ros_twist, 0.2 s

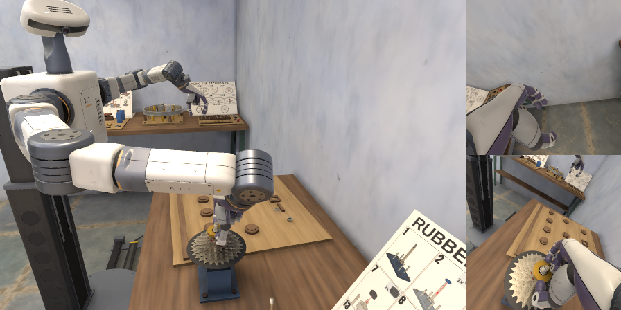R 526 -449 138, -21 -1 -98, -4 100 0, 22, tips 16 21 107, 17 72 108, 6 44 74, -10 40 66, -22 39 59. L 467 362 236, 1 -1 -100, -86 -50 -1, 55, tips 15 -12 124, 24 -82 125, 7 -82 125, -10 -40 66, -21 -39 59. Base. Camera 513 -963 526, 9 93 -36, 100 -9 0

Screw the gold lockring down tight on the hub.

right_twist: {linear: {x: 0.001, y: 0.003, z: -0.003}, angular: {x: -0.02, y: -0.01, z: -1.94}}
right_gripper: {position: 0.018}
right_thumb: {thumb_x: 0.002, thumb_y: 0.011, thumb_z: -0.005}
right_index: {index_x: 0.005, index_y: -0.012, index_z: -0.003}
right_middle: {middle_x: 0.000, middle_y: 0.000, middle_z: -0.016}
right_ring: {ring_x: 0.000, ring_y: 0.000, ring_z: -0.015}
right_little: {little_x: 0.004, little_y: 0.000, little_z: -0.013}
left_twist: {linear: {x: 0.000, y: 0.000, z: 0.000}, angular: {x: 0.00, y: 0.00, z: 0.00}}
left_gripper: {position: 0.056}
left_thumb: {thumb_x: 0.000, thumb_y: 0.000, thumb_z: 0.000}
left_index: {index_x: 0.000, index_y: 0.000, index_z: 0.000}
left_middle: {middle_x: 0.000, middle_y: 0.000, middle_z: 0.000}
left_ring: {ring_x: 0.000, ring_y: 0.000, ring_z: 0.000}
left_little: {little_x: 0.000, little_y: 0.000, little_z: 0.000}
cmd_vel: {linear: {x: 0.000, y: 0.000}, angular: {z: 0.00}}
